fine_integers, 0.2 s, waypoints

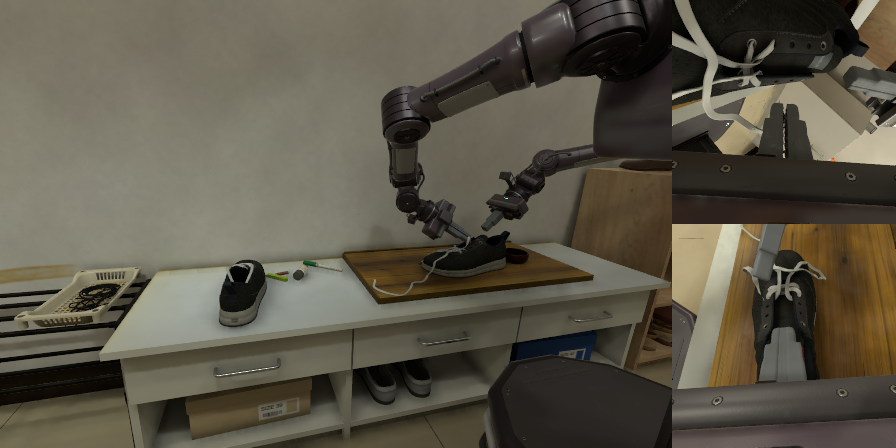R 493 -5 556, -9 76 -64, 99 12 0, 0. L 460 95 538, -28 -81 -52, 34 -59 73, 2. Base. Camera -331 704 808, 94 -25 -25, -25 -97 2
49328,-535,55624,-15885,-17847,-7388,0,46012,9485,53850,21469,2237,-5156,184,0,0,0

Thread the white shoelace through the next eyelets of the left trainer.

49346,-490,55605,-15888,-17847,-7380,1,46171,9230,53564,21565,2209,-5101,362,-7,-8,-7
